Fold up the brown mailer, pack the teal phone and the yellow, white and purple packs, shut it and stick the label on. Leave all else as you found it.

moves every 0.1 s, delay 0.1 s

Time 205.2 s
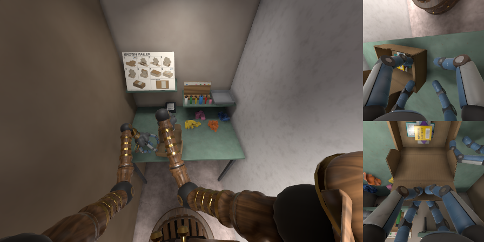C549 R477684401504587550434465566016t500484680i518500680m500520680r482501681e509666278 L441730380553585499436539434080t500550679i550500679m500450679r450500679e429670280 E492547

Rt500512493i483501490m500483490r519499489
Ri486503492m501485492r517498490
R502498500m502487493
Ri488504493r515496491 Lm494504499
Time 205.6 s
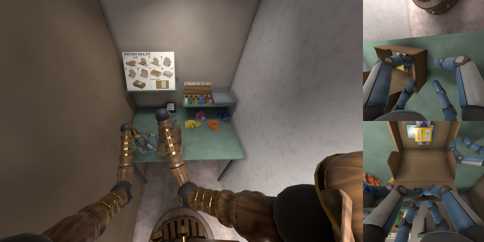C549 R477685401504587549434465567009t500487677i514498677m499516677r485502678e509666278 L441730380553585499436539434079t500550679i550500679m500451678r450500679e429670279 E492547

R502500496505500499500
R501504488512500499500
R501508481516500499500i489505494m503487493r515495491 L501506498
R500511480517500499500 Lm494504500
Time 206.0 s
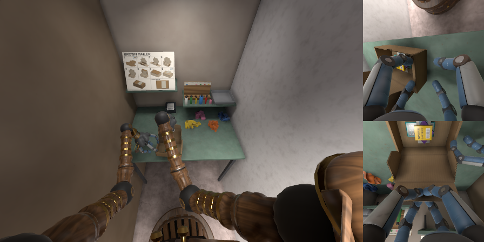C549 R477685399504583556434461564008t500488677i513498676m498516677r485502678e514670273 L441730380553585499436539434079t500550679i550500679m500451678r450500679e429670279 E492547

R500514484517500498500
R501516488518500498500t500506496m504487492r515493491 Li498508500
R501517492518500499500 Lm496503499
R501517496518500499500i489499493m504489493
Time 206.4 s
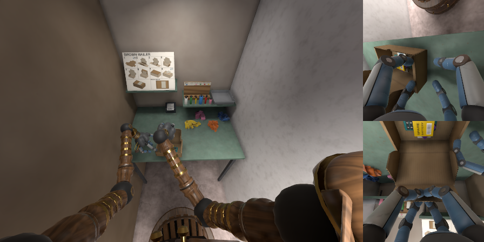C549 R476688393506565575433447552004t500490676i512501676m499514676r487502677e530678262 L441730381553585499436539434079t500550679i549500679m499451679r450500679e429670280 E492547

R501517498518500499500 Li498507500
R501517498518500498500i488500493m503491495r512494493 Lm496502500
R502517498518500498500
R502518498518500499500
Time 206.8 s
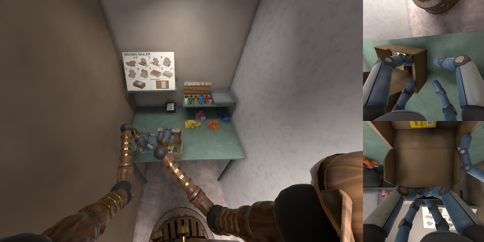C549 R476693392508542590432436536004t500489676i512500675m499513675r488501676e543681256 L441730381553585499436539434079t500550679i550500678m500451678r450500679e429670280 E492547

R501515499514499499500 Lm496502500
Li498507501
Rt499507496m504492495r512493493 Lm496501500
L501507498501500502500
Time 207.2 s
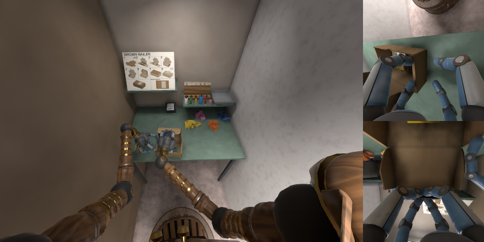C549 R476697392508524597431431522005t500489676i512500676m499513675r487501676e548682255 L441730381553585499436539434079t500550679i550500679m500451679r450500679e428670280 E492547

Rt499507496i487501492m505492496r512492494
hold
Lm496500500
Rt500495500i503500500m500503500r497500500
hold
Rt500495500i503500500m500503500r497500500 L501506498
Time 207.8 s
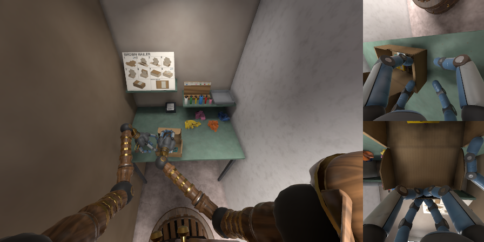C549 R476697392507524597431431522008t500487676i513499676m499515676r486502676e548682255 L441730381553585499436539434079t500550679i550500679m500451679r450500679e429670280 E492547

R501501500500500500500t500495500i503500500m501503500r497499500 Lm496500500
Rt500495500i503500500m502503500r497497500 Li497507500
Rt500495500i503500500m503503500r497496500 Lm496499500
Rt500495500i503500500m504503500r497495500
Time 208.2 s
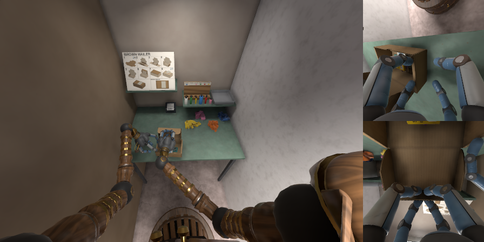C549 R476697392507524597431431522019t500480676i516499675m498518675r482503676e549682254 L441730380553585499436539434079t500550679i550500679m500451679r450500679e429670280 E492547

hold
hold
Lm497499501
Li497507501
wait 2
R501503498
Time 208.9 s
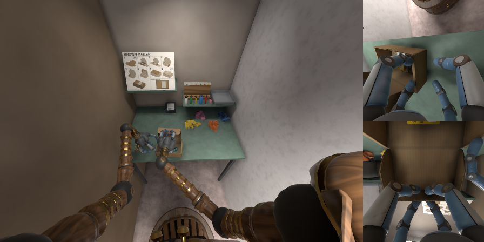C549 R476697392507524597431431522025t500476676i519499676m500521675r480500676e549682254 L441730380553585499436539434079t500550679i550500679m500451679r450500679e429670280 E492547

R501505497499500500500 Lm497498501
R501507497
R501507497498500500500
R501508497497500500500 Lm497498500
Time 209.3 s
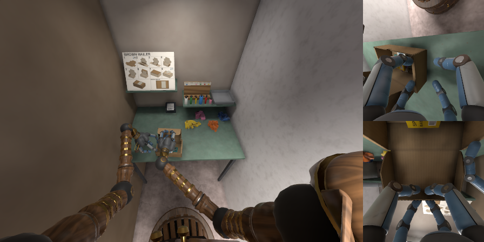C549 R476699391507524597431432522026t500476676i519499676m500521676r479501676e549682254 L441730380553585499436539434079t500550679i550500679m500451679r450500679e429670280 E492547

R501509497495500500500
R502512498491500501500t500495500i503500500m500496499r505501499 Li496508500
R502514499488501501500t500495499m499495498
R502515501484501501500t500495499i503500500m502493497r505499498
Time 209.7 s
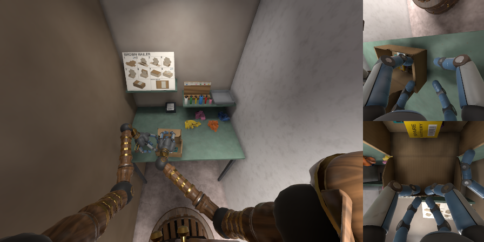C549 R476702390507531595431433527030t500475676i519499675m497524677r476503678e549682254 L441730381553585499436539434080t500550679i550500679m499450679r450500679e429670280 E492547

R502515502481500501500t500495499i503500500m504494497r507496497
R502508494480500501500t500494500i503500500 Li497508500m499499501
R501501484479500501500t500493501i503500500
R500495481479500501500 Li497508500m500499501
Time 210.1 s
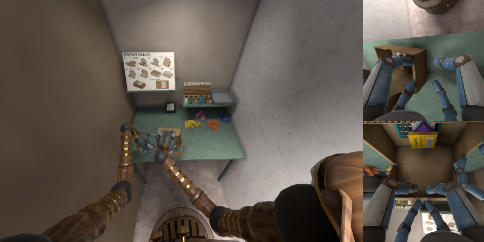C549 R475703389507550586432439541045t500467675i523499675m489532679r468512681e545682257 L441730381553585499436539434081t500550679i549500679m499450679r450500679e428670281 E492547

R500490483479500501500 Lm499499500
R500481490480500501500t500492501i503500500e467493510 Lm499499500
R500474496480500501500t500492501i503500500
R500471500481500502500t500492501i503500500
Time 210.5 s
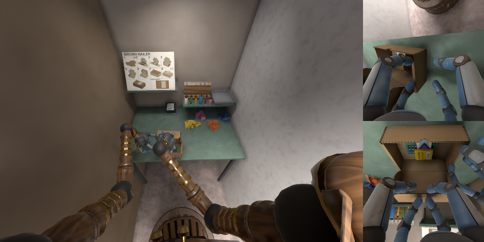C549 R475698380505572569433451556041t500461676i525499675m498521676r479505677e537680258 L441730380553585499436539434080t500550679i551500679m500450679r450500679e428670280 E492547

R501470505482501502500t500492501i503500500
R502471513485501501500t500492501i503500500r502499500 Li495508499
R502472520488500500500t500492500i503500499r501499499
R503473524490500500500t500491501i503500500 Lm499500500
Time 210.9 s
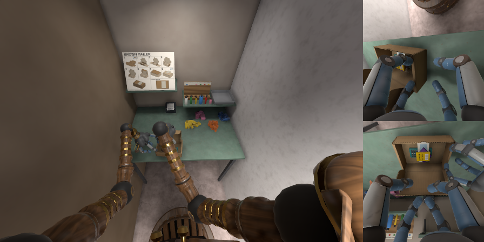C549 R475687382503587548434465567052t500449678i529499675m498521676r480503677e519673268 L441730380553585499436539434081t500550679i551500679m500450679r450500679e429670280 E492547

R503475523492500501500t500490501i504501500
R502484514495500501500t500492501i506501502
Rt500495500i507500502 Li494508500
Ri507500502
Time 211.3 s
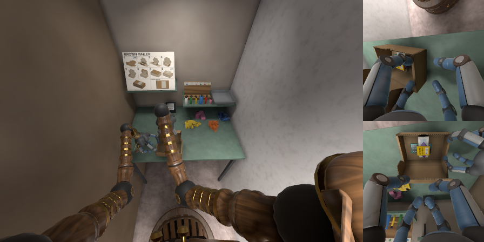C549 R476677391502593537434474570064t500438679i534500675m498521676r481502676e506664280 L441730380553585499436539434080t500550679i551500678m500450679r450500679e429670279 E492547

Ri507500502
Ri506500501
Ri506500501
R501504506i506500501 Li494508500
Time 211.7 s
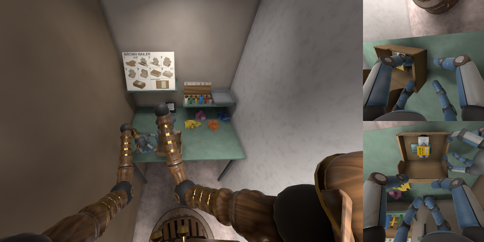C549 R476677391503593537434473571066t500436679i542500678m498521676r481502676e506664280 L441730380553585499436539434080t500550679i550500679m500450679r450500679e429670279 E492547

R501511517498499500500i506500501e493492511
R501516520496498500500i506500501
R501518513495499500500i506500500
R501519504495499501500i505500500 Lm499501501
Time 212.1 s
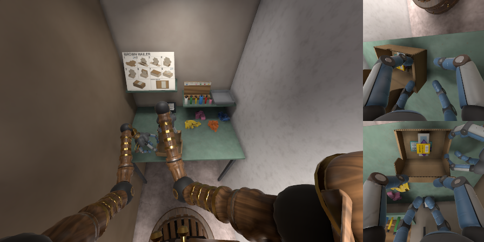C549 R476681396502594534433476571066t500436679i549500679m498521676r481502676e504661284 L441730380553585499436539434080t500550679i550500679m500450679r450500679e429670279 E492547

R501519497495500501500t500500501i505500500 Lm499501501
R501519495495500501500i506500500
R501519497495500501500t500501501i506500500
R501519497495500501500t500501500i506500500
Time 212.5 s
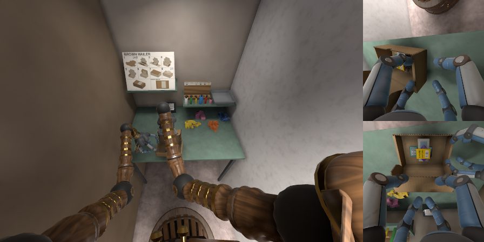C549 R476690396502597526433482572066t500435679i555500679m498521676r481502676e504661286 L441730380553585499436539434080t500550679i550500679m500450679r450500679e429670279 E492547

R501518496495500501500i507500501
R501516492495500500500t500500499i508501501
R501519485495500500500i508501501m500500501r499500501 Lm500500499
R501520482496500500500t500499500i506501500m500501501 L501508498500500499500i494508499
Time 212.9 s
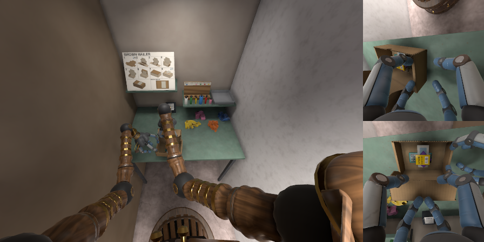C549 R475696394501598519433487573063t500436679i562500679m498519674r483503674e504660287 L441730380553585499436539434080t500550679i550500679m499450679r450500679e429670280 E492547

R502521482499500500500i502500499e507511485 L501509498500499494500
R502523482502500500500i499499499 L500510499500498491500
R502525483503500499500 L500510499501498490500
R502523488502500499500r496502504 L501509499501499492500m500502500
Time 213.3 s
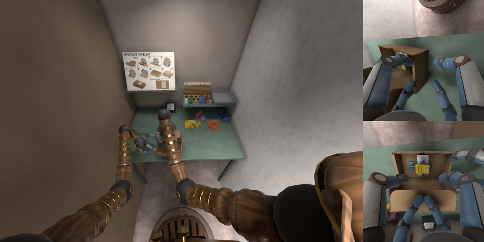C549 R475701387500598519433486573058t500435679i566500679m502512669r489498670e508665280 L441731381561579499441545432081t500550679i549500678m500449679r450500679e427669282 E492547

R503519497 L501507500
Li495508500
Lm500502500
Li494510499
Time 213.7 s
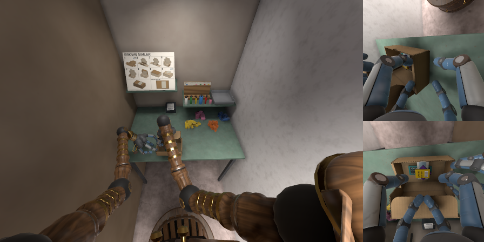C549 R475705383501598522433485573057t500435679i565500678m502512669r490498670e511668276 L441732381568573500446549432080t500550679i550498679m500450679r450500679e426668284 E492547

hold
Rr497502502 Li493511499m499501500
R503498501m498505503 L501504497501500505500i493511499
R503487501 L501503497501500510500
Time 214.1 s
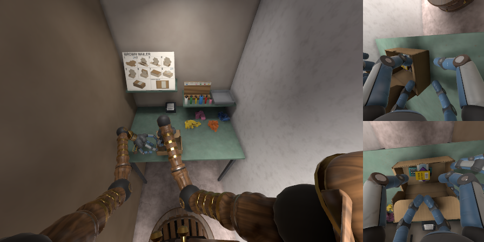C549 R475706383501598521433485573057t500435679i565500678m502511669r490498670e512668276 L441732381568573500446550432080t500550679i551498679m500451679r450500679e426669283 E492547

R502477502 L502502497501501513500i492512498
R501471504501499500500 L502502497501501514500m498501500
R500472509502498500500 L501504497501500512500i491513498
R499474515504498500500
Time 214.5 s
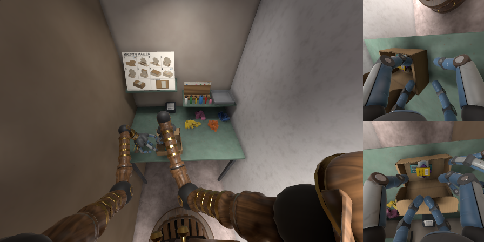C549 R475697383501598522433485572060t500435679i565500678m501514671r488499672e509666277 L441731380557582500440541432080t500550679i551498679m500451679r450500679e428670279 E492547

R499476520505497500500e488489512 L500506498501501504500i491514498
R498476521506497500500 L500507498
R498476521506497500500
R499476520506496499500 Li490515498
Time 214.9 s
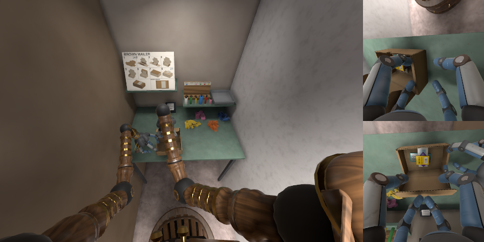C549 R474686392500596528430480568061t500435679i565500678m500516672r488499672e504662282 L440731380553585500438539431079t500550679i552498679m500451679r450500679e429671279 E492547

R500482515505497500500
R500491507 Li489515498
Li489516498m498500500
R501500499 Li489516497
